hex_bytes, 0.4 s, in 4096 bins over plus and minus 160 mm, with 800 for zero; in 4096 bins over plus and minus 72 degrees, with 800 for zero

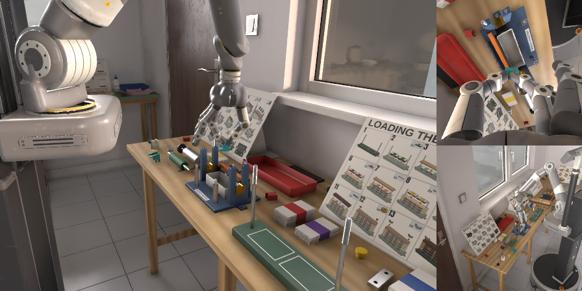R 31 288 923, -3 100 2, -100 -2 -4, 0, tips 0 -14 175, 30 95 176, 0 10 177, -30 94 176. Base. Camera 463, 0 32 95, 100 -2 0

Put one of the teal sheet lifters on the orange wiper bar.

7F69107EF8027EC9C9FFF800800800800800800800800800800800800800800800
